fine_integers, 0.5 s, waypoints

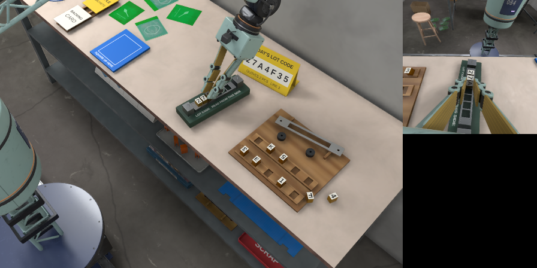R 695 -303 902, -55 7 -83, 13 99 0, 21. Base. Camera 67 -990 1986, 37 44 -82, 74 -67 -3
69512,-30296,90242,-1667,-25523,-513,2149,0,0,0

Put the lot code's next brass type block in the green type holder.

69512,-30291,89659,-1677,-25644,-468,3478,-1,-2,1
